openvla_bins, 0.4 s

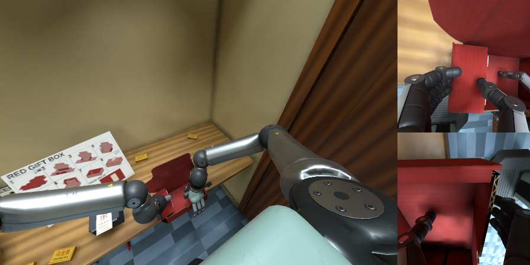R -37 369 721, -16 79 59, 56 56 -61, 96, tips 0 -59 145, 23 54 147, 0 54 147, -23 54 147. L -179 335 645, -6 40 92, 84 -47 26, 39, tips 0 31 145, 23 -12 135, 0 -26 148, -23 -29 148. Base. Camera 1550, 0 -75 -66

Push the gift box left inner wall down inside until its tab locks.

128 128 128 128 128 128 164 128 128 128 128 128 128 128 128 128 128 128 128 125 127 129 131 133 126 75 128 126 128 128 118 135 128 127 127 128 128 126 128 128 128
